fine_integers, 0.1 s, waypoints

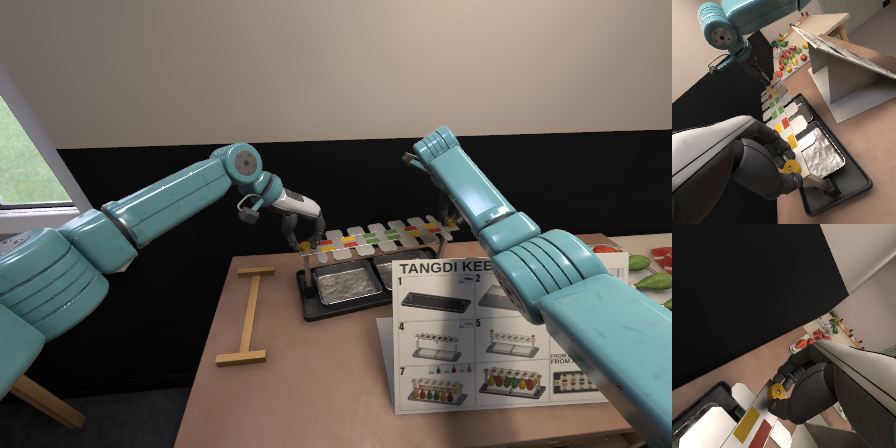R 664 -347 179, -1 0 -100, 25 -97 0, 19, tips 13 29 124, 24 62 125, 7 64 125. L 609 13 180, 0 0 -100, -30 95 0, 19, tips 18 -29 125, 25 -63 126, 6 -62 125. Base. Head -6 36. Camera 153 -9 564, 80 -8 -59, -10 -99 0
66366,-34659,17904,-31159,-3920,126,1931,1277,2882,12432,2441,6246,12528,656,6379,12493,60852,1334,17997,4812,-31001,-25,1868,1754,-2859,12463,2471,-6266,12579,558,-6189,12459,0,0,0,-1010,6346

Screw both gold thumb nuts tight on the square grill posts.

66296,-34690,17887,-30869,-5505,117,2569,1408,2556,12434,2435,6744,12530,658,6812,12491,60839,1327,17950,6233,-30797,-112,2521,1520,-2513,12363,2457,-6696,12475,560,-6695,12463,-5,0,-1,-1010,6346
